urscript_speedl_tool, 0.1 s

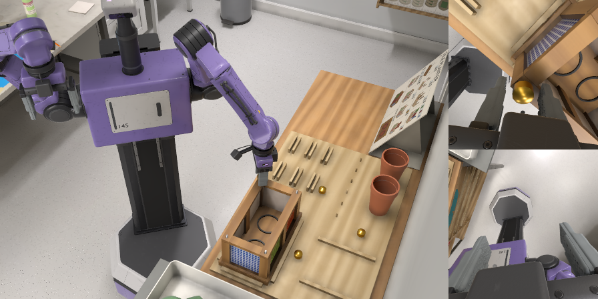R -432 853 974, 0 100 0, -98 0 -21, 94. L 102 1283 1126, 0 100 0, 13 0 -99, 44. Base. Camera 1454, -1 72 70, 100 1 0

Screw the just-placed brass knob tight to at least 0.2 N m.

speedl(in_tool([0.000, 0.000, 0.000, 0.00, 0.00, 0.00]), a=5) # right
rq_move(0) # right
speedl(in_tool([0.002, 0.005, 0.001, 0.01, 0.01, -2.23]), a=5) # left
rq_move(135) # left
set_base([0.000, 0.000, 0.00])
